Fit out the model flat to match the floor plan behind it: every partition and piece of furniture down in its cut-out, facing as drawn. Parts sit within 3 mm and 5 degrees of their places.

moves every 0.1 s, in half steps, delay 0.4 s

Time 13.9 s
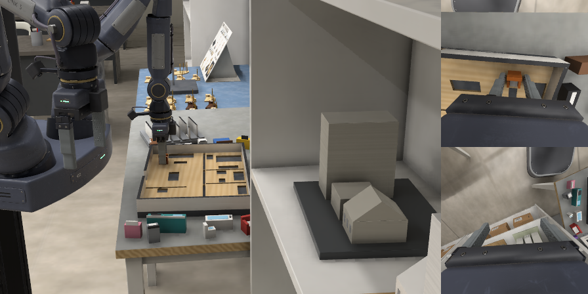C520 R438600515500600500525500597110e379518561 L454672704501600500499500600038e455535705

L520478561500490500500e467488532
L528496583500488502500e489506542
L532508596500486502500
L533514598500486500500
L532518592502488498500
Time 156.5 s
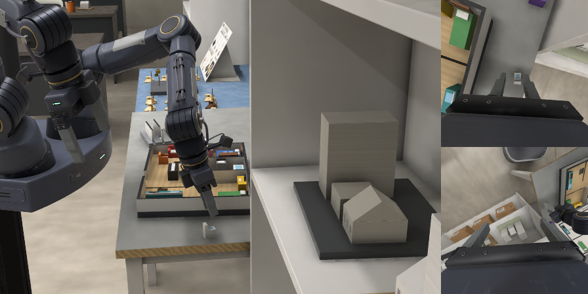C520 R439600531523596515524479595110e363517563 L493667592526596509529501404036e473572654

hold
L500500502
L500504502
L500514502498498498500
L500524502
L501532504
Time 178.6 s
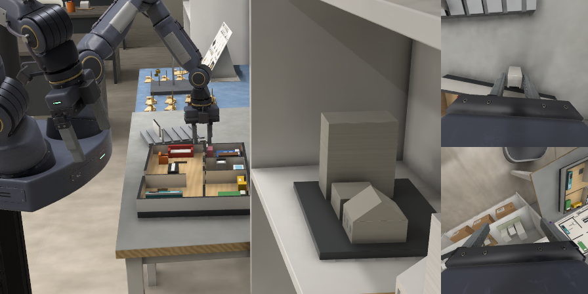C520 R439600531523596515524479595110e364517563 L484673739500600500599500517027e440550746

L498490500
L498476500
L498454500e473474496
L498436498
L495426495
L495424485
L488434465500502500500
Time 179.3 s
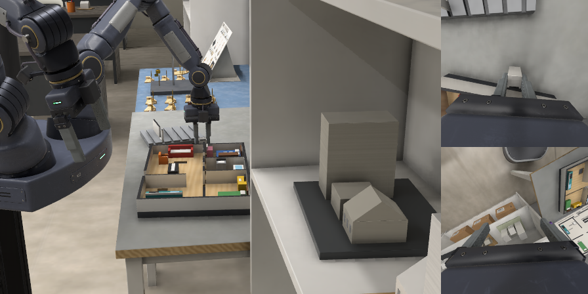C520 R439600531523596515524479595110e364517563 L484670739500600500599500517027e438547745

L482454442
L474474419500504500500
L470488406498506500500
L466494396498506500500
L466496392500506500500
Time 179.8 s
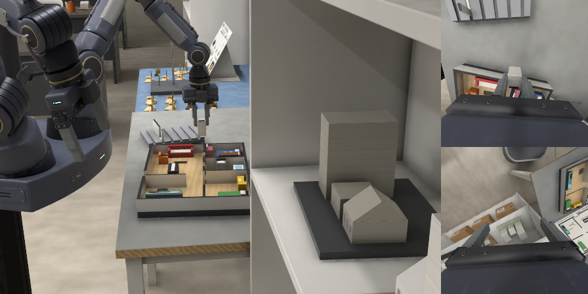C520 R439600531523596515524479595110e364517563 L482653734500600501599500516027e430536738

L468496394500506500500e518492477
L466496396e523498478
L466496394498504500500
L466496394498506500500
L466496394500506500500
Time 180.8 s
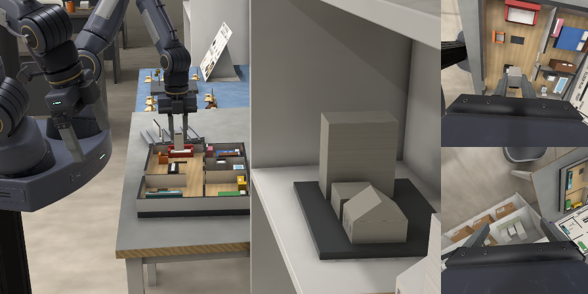C520 R439600531523596515524479595110e364517563 L467649680500600501600500507027e441531721

L478512431
L484520452498502500500
L490522475498502500500
L494516491
L498508500
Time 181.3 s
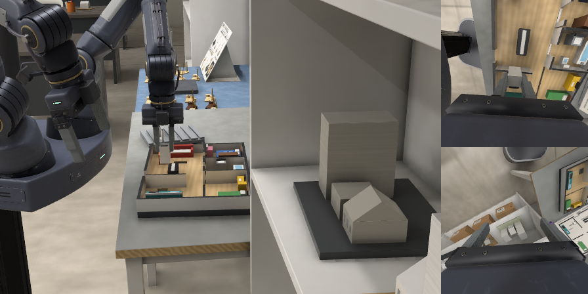C520 R439600531523596515524479595110e364517563 L459650654500600501600500502027e455535706

hold
hold
hold
hold
hold
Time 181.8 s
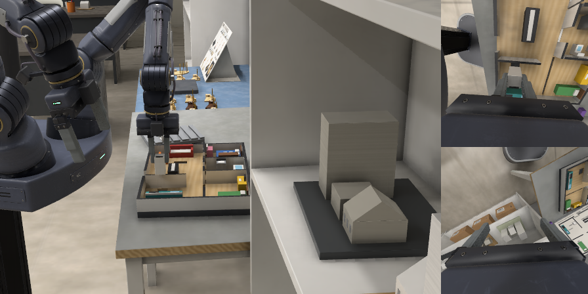C520 R439600531523596515524479595110e364517563 L458654649500600500600500501027e458538702

hold
L498500502
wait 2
L498498502
hold
L500504502
L500514502
L500534500
L500550500
L500548502
L498536502
L498524500
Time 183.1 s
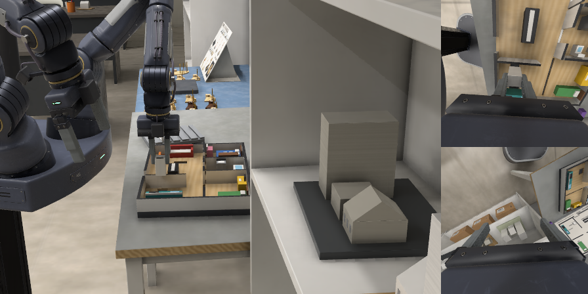C520 R439600531523596515524479595110e364517563 L458656650500600500600500501027e461540701

L498516502
L498512502
L498510502
L498508500
hold
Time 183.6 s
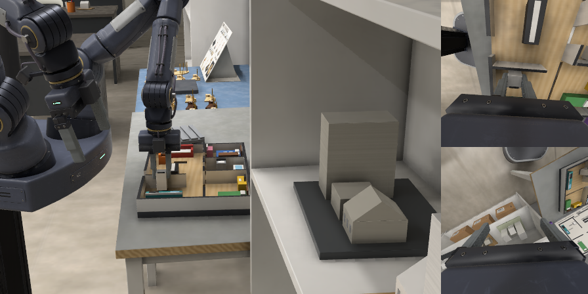C520 R439600531523596515524479595110e364517563 L458666650500600500600500501027e466545696

hold
L498502502
L498504502500500500514
L498504502500500500511
hold
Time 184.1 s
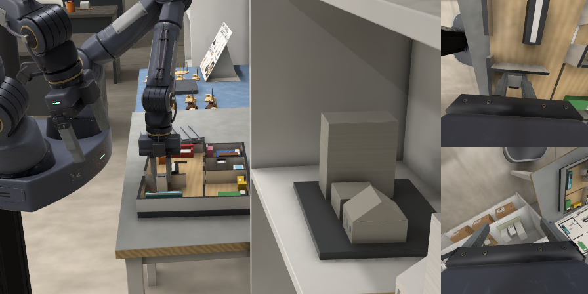C520 R439600531523596515524479595110e364517563 L458668650500600500600500501027e467546694

hold
L498498500
L498486500
L498470502
L503452506500496500500
L510442511498490500480
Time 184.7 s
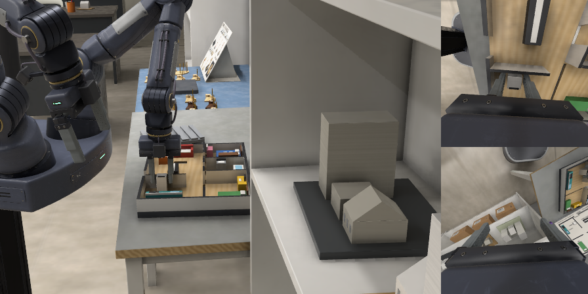C520 R439600531523596515524479595110e364517563 L458669650500600500600500501038e467547694

L528446524498478500500e462472555
L549462537500464500500
L570480553500450500500
L582494563500440500500
L588500568500434500500
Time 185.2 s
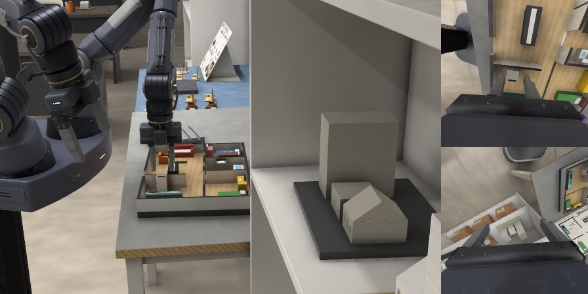C520 R439600531523596515524479595110e364517563 L460659651500600500600500506038e462541700

L590502568502434500500
L590502568502434500500
L589502570500432500500
L577502574500432498500e502516526
L557502574500434498500e498512525
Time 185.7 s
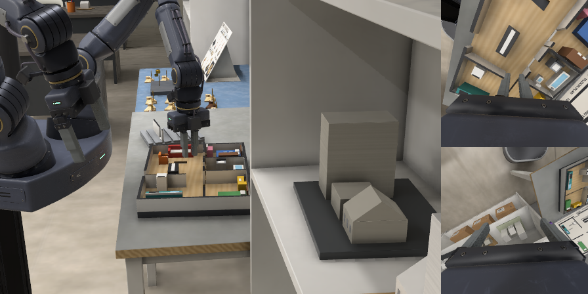C520 R439600531523596515524479595110e364517563 L482655667499600500581501558018e456539713

L524502583502432500500e486500525
L490500585502436500500
L461500594502434498500
L444502592500434498500
L437502596500434500500
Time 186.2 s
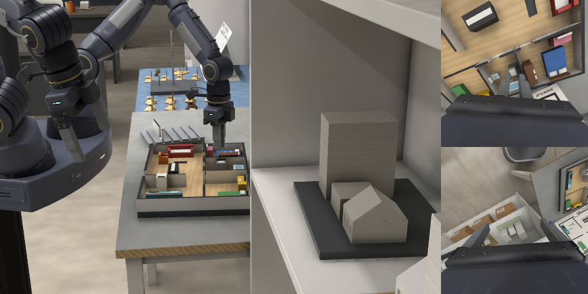C520 R439600531523596515524479595110e364517563 L499656685500600500539501592018e456542719

L439500595500434500500
L437500598500434500500
L437502598500434500500
L439502595500434500500
L439502595500434500500
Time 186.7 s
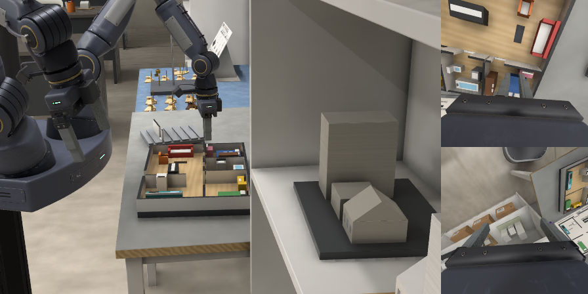C520 R439600531523596515524479595110e364517563 L486657711500600500473500596018e443535726

L439502595500434500500
L437500596500434502500
L435500598500432502500
L439500595500436500500
L437502600502434500500
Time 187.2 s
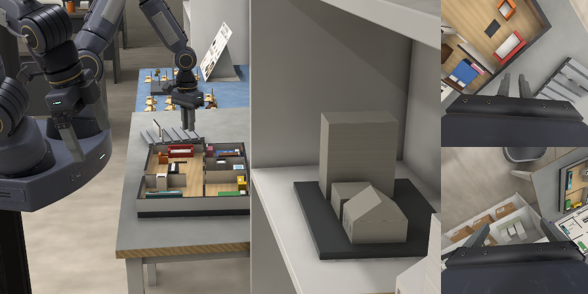C520 R439600531523596515524479595110e364517563 L470658737500600500423500564018e432531731

L439502595502436500500e476510526
L440504591500436500500
L441508587500438500500
L455516568500452500500
L467522548502466500500
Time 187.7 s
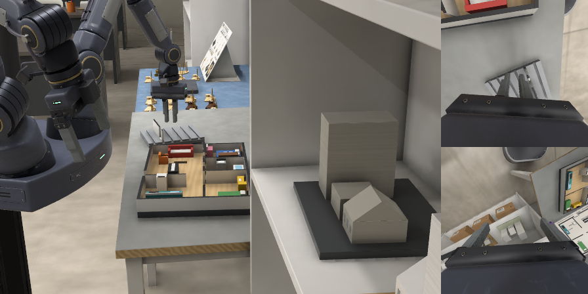C520 R439600531523596515524479595110e364517563 L456658760500600500401500515018e426531735

L484522525502482500500
L493520509
L498510502
hold
L498498500500500500500
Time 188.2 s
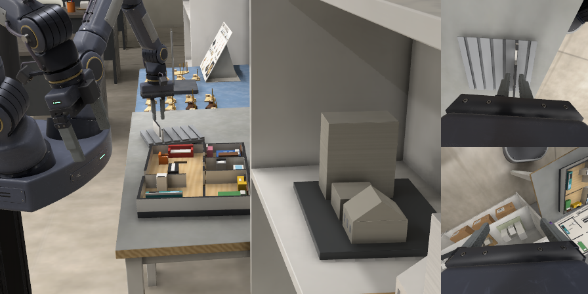C520 R439600531523596515524479595110e364517563 L444663778500600500405500470018e424537743

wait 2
L500502498
L498506498
L498514498
L498524498
L500534498
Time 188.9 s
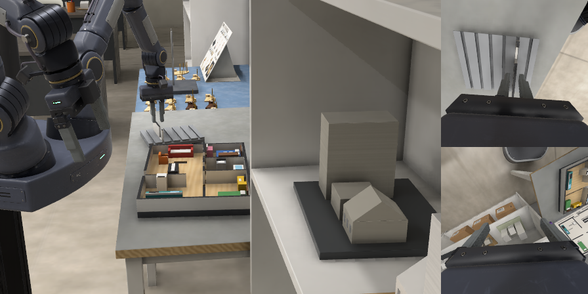C520 R439600531523596515524479595110e364517563 L444664778500600500405500470018e424538744

L498538498
L498530500
L498520500500500500482
hold
hold
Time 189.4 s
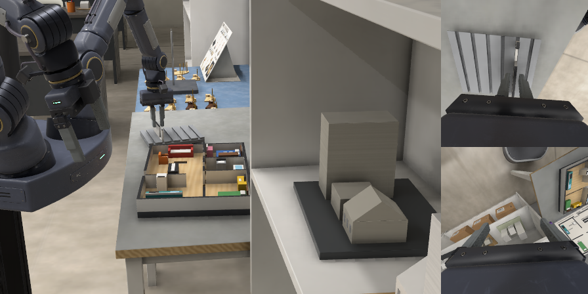C520 R439600531523596515524479595110e364517563 L444670778500600500405500470018e426543747

hold
hold
hold
hold
L500488498
